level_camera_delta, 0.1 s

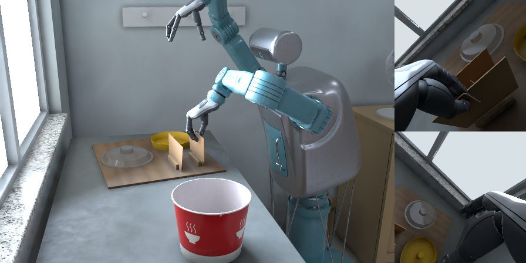R -37 145 1544, 0 100 0, -98 0 -20, 96, tips 15 -12 123, 21 106 124, 4 106 125. L 1 467 1389, 0 100 0, 94 0 34, 0, tips 15 -42 124, 24 -53 125, 6 -53 125. Base. Camera 574, 0 31 95, 100 0 0

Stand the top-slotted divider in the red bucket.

R500500500 L500462500t503481492i498510496m499509496 B500500500
